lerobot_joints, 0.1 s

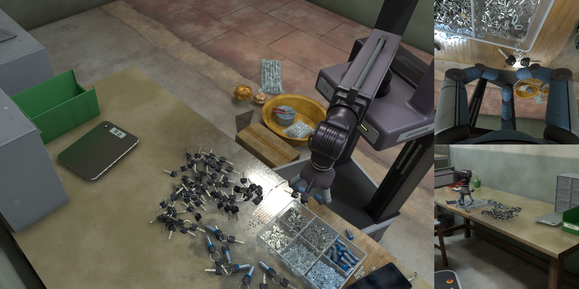R joints -35 2 9 0 -98 121, 392 241 50, -11 -7 -99, 8 -99 7, 34, tips 0 -24 132, 23 13 132, -21 12 132. Torso joints 554. Camera 921 686 905, -30 -62 -73, -92 40 4
{"j1.pos": -35.1, "j2.pos": 2.4, "j3.pos": 8.7, "j4.pos": 0.2, "j5.pos": -97.7, "j6.pos": 120.7, "grip.pos": 24, "thumb_x.pos": 0.0, "thumb_y.pos": -24.2, "thumb_z.pos": 132.4, "index_x.pos": 22.7, "index_y.pos": 13.2, "index_z.pos": 132.2, "middle_x.pos": -21.4, "middle_y.pos": 12.2, "middle_z.pos": 132.3, "t1.pos": 553.7}

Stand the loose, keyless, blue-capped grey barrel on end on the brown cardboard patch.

{"j1.pos": -35.1, "j2.pos": 2.0, "j3.pos": 8.3, "j4.pos": 0.3, "j5.pos": -97.5, "j6.pos": 120.7, "grip.pos": 23, "thumb_x.pos": 0.0, "thumb_y.pos": -24.1, "thumb_z.pos": 132.4, "index_x.pos": 21.1, "index_y.pos": 11.9, "index_z.pos": 132.2, "middle_x.pos": -21.1, "middle_y.pos": 11.6, "middle_z.pos": 131.9, "t1.pos": 569.2}
